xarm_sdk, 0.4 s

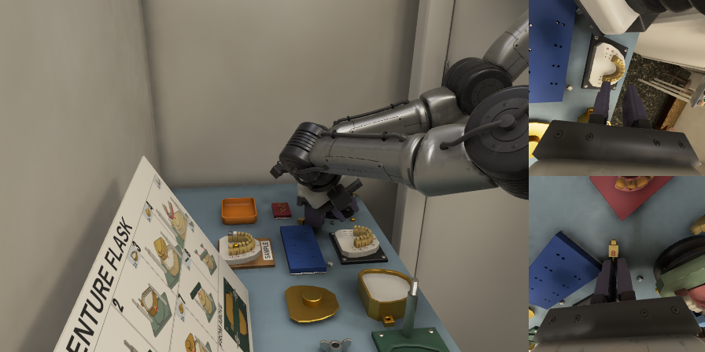R 567 -128 22, 0 0 -100, -20 -98 0, 7. L 502 -24 110, -35 -49 -80, -74 -37 56, 21. Base. Camera 474 751 501, 21 -90 -39, -97 -22 -1
right.set_servo_cartesian([566.8, -128.4, 21.6, -180.0, 0.0, -11.4])
right.set_gripper_position(61)
left.set_servo_cartesian([502.2, -24.0, 110.4, 145.2, -13.6, -54.2])
left.set_gripper_position(190)
base.move(0.0, 0.0, 0.0)

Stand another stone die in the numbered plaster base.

right.set_servo_cartesian([567.4, -128.7, 13.2, -180.0, 0.0, -11.4])
right.set_gripper_position(76)
left.set_servo_cartesian([502.1, -24.0, 110.4, 145.2, -13.5, -54.1])
